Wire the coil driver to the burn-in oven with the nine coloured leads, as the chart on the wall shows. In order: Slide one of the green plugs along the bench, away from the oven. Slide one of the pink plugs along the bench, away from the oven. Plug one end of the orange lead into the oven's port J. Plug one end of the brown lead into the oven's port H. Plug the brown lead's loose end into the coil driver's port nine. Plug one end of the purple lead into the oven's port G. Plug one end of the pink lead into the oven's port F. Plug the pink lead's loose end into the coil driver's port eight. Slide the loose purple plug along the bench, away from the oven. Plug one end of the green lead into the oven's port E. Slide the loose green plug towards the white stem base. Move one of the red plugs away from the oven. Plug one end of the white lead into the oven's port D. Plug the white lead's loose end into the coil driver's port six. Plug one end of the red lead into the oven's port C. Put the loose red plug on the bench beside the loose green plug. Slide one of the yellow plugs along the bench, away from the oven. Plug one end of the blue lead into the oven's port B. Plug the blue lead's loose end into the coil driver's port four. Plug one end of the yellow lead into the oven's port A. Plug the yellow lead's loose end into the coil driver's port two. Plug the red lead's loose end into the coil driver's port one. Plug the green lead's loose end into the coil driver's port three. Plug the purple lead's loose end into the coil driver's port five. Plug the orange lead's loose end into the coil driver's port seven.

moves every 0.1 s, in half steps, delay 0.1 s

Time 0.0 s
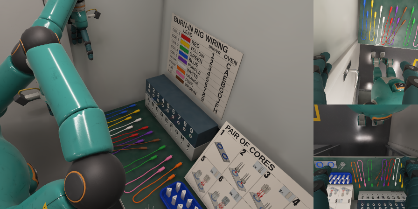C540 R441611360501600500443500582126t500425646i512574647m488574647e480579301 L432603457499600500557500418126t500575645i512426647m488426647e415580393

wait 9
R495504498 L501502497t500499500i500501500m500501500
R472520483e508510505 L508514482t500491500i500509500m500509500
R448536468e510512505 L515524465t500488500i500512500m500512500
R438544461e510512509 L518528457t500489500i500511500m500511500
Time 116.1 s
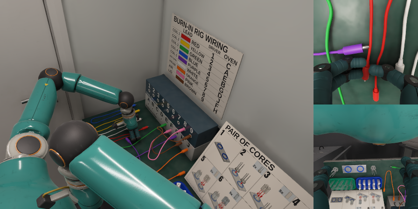C540 R471626309501600500447500585126t500425646i512574647m488574647e531583266 L481708438512599502457503590005t500513628i512493629m488489630e402629437

hold
L497482499
L490466497500502500500
L468468488502506499500
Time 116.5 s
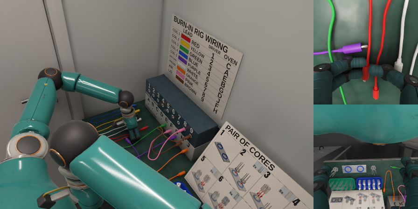C540 R471626309501600500447500585126t500425646i512574647m488574647e531583266 L481705437512599502457503590004t500513628i512493630m488489630e401628437

L444482476500508500500
L431494468499508498500
L428502467
L433510469498504501500
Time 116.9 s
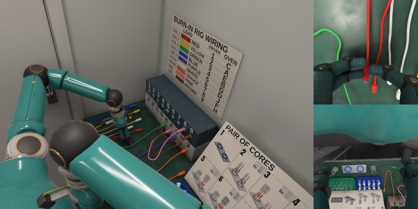C540 R471626309501600500447500585126t500425646i512574647m488574647e531583266 L468702432513599502462503592004t500513628i512494630m488490630e390624434

L441516473
L461522482
L483528494500502500500
L497520497
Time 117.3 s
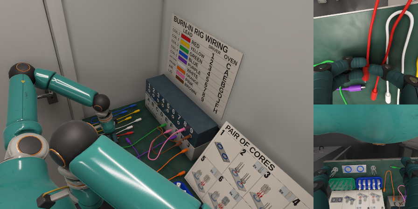C540 R471626309501600500447500585126t500425646i512574647m488574647e531583266 L458706427513599501463504593004t500513628i512494630m488490630e380620430

hold
hold
L501502497498490501500
L502500495498478501500
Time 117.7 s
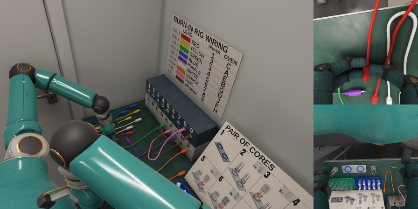C540 R471626309501600500447500585126t500425646i512574647m488574647e531583266 L457707427513599501463504593004t500513628i512494630m488490630e380621430

L505502490501468502500
L505502490501462502500
L505504490500466500500
L504506492500474500500
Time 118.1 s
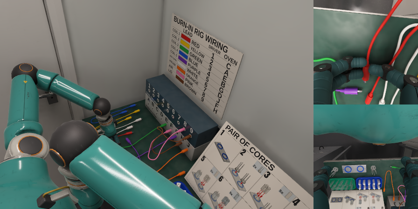C540 R471626309501600500447500585126t500425646i512574647m488574647e531583266 L458707425511599504442503581004t500513628i512494630m488490630e382621431

hold
L500506496498496501500
hold
hold
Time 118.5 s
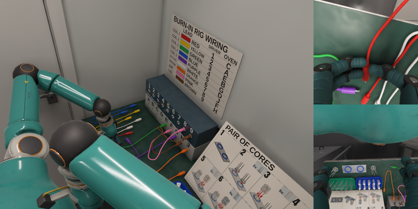C540 R471626309501600500447500585126t500425646i512574647m488574647e531583266 L458707425511599505435503576004t500513628i512494630m488490630e383622432

L500500500
hold
hold
hold
L501500502502500499500m500511494
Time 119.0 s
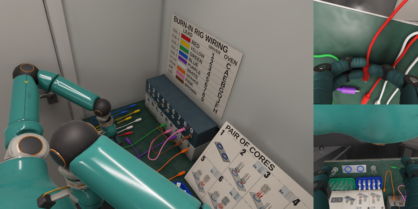C540 R471626309501600500447500585126t500425646i512574647m488574647e531583266 L458707425511599505435503576004t500513628i512494630m488490630e383622432

Lt500492496i500504497m500506497
L500502500t500501500i500495500m500498500
Lt500505502i500490501m500494501
Li500490501m500494501
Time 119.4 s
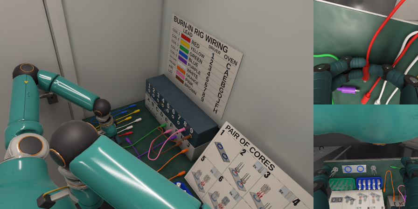C540 R471626309501600500447500585126t500425646i512574647m488574647e531583266 L458707425511599506435503576007t500513628i512491630m488488630e383622432

Lt500505502i500492501m500494501
Lt500503500m500498500
L500500500
L500494500
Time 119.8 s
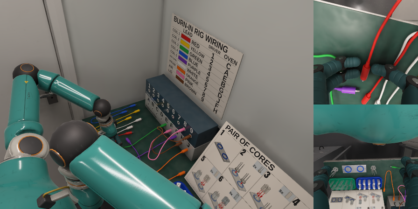C540 R471626309501600500447500585126t500425646i512574647m488574647e531583266 L458707425511599506435503576018t500518630i512483630m488483631e383622432

L501480502t500499500
L509470512t500499500i500501500
L526474541500502500500
L542482566497504499500
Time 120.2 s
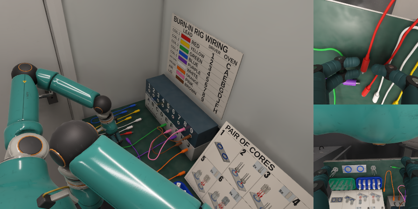C540 R471626309501600500447500585126t500425646i512574647m488574647e531583266 L460703427511599506435503576018t500518630i512482631m488483631e382621431

L550486575497506499500
L550488577500506500500
L550488577502506499500
L551488579502504499500
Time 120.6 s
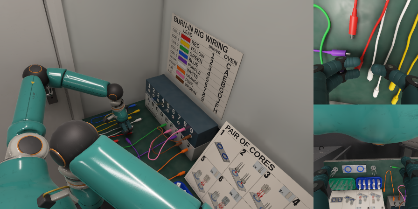C540 R471626309501600500447500585126t500425646i512574647m488574647e531583266 L470700444511599504439504579018t500518630i512483630m488483631e390624434

L548490578502504499500
L546492571502504499500
L536492557502504499500e547506506
L525494538e533500503
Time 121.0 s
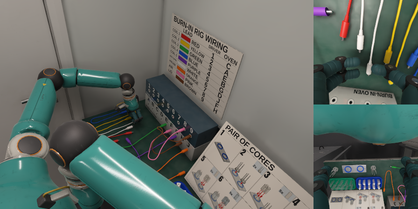C540 R471626309501600500447500585126t500425646i512574647m488574647e531583266 L481698460512599503441504581018t500518630i512483630m488483631e401629437

L511496519e516506503
Le503506501
hold
L500500500500500500500
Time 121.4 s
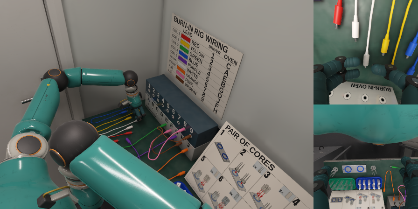C540 R471626309501600500447500585126t500425646i512574647m488574647e531583266 L483697463512599504442504581018t500518630i512483630m488483631e405630438

hold
hold
L503512501505512502500
L505526502508520505500
L505536502506518504500
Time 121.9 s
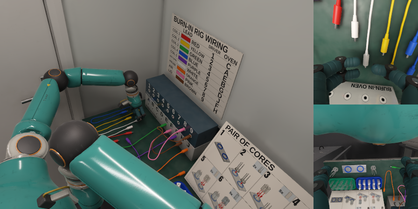C540 R471626309501600500447500585126t500425646i512574647m488574647e531583266 L483698464512599505445502583018t500518630i512483630m488483631e406630438

L503538503505512502500
L501534502503508501500
L500528500
L500516500
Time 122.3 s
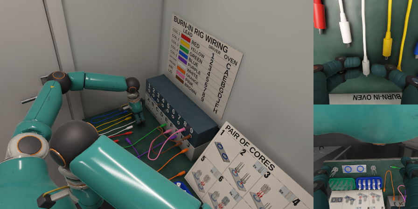C540 R471626309501600500447500585126t500425646i512574647m488574647e531583266 L484706464510599507454498589018t500518630i512483630m488483631e408633438

hold
hold
Lt500495500i500504501m500505500
hold
Li500504501m500505500
